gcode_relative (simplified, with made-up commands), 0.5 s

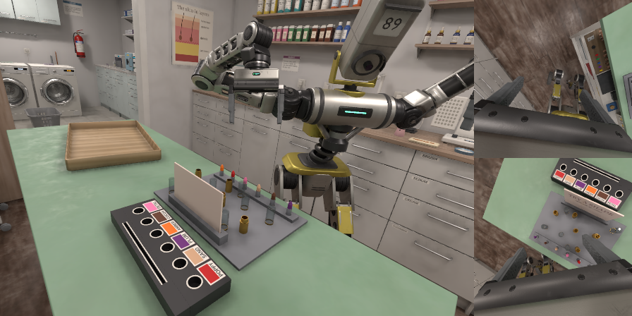R 282 -360 268, 36 4 -93, -16 -98 -10, 110. L 337 222 305, 0 0 -100, 0 -100 0, 110. Base. Camera 884 -457 398, -92 9 -37, 6 99 9

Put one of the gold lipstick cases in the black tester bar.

T1 G91 G1 X-18.1 Y-11.4 Z9.3 A-5.4 B-2.3 C-19.5 S110.0
